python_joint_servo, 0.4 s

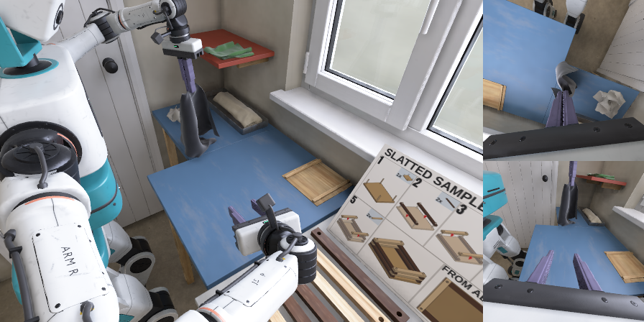R joints 76 88 -100 104 -26 56 -100, 385 -261 927, 15 87 -47, 99 -17 0, 50. L joints 99 47 -80 102 -84 103 -94, 467 221 1040, 8 0 -100, -49 87 -4, 2. Torso joints 352. Base. Camera 147 -648 1452, 40 66 -63, 85 -52 -1
right.servo_j([1.327, 1.538, -1.739, 1.821, -0.454, 0.984, -1.746])
right.gripper.move(0.050)
left.servo_j([1.734, 0.815, -1.394, 1.780, -1.462, 1.789, -1.641])
left.gripper.move(0.002)
torso.move(0.352)
base.move(0.000, 0.000, 0.000)

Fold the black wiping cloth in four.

right.servo_j([1.328, 1.540, -1.738, 1.823, -0.455, 0.985, -1.744])
left.servo_j([1.860, 0.733, -1.427, 1.792, -1.374, 1.784, -1.285])
left.gripper.move(0.000)
